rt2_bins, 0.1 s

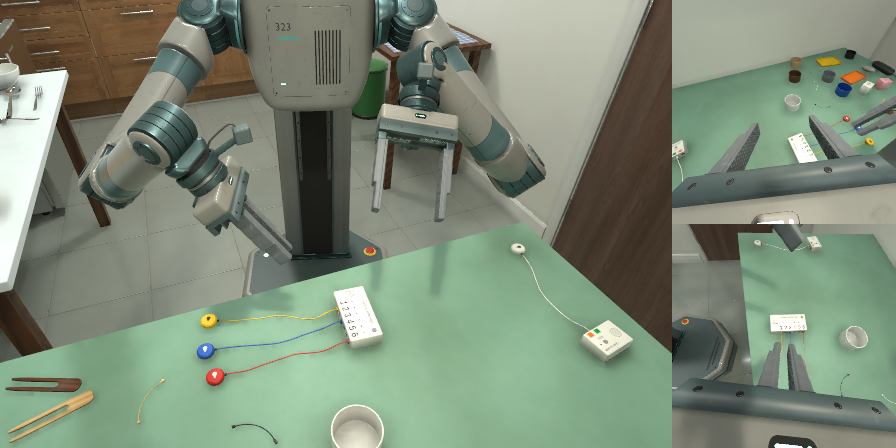R 633 -53 929, 3 56 -83, 100 0 4, 13. L 624 152 1002, 79 -17 -59, -10 -98 15, 92. Camera 1178 11 1424, -78 4 -63, 5 100 0

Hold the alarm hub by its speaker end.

0 134 137 117 118 129 134 229 121 116 118 131 133 134 73
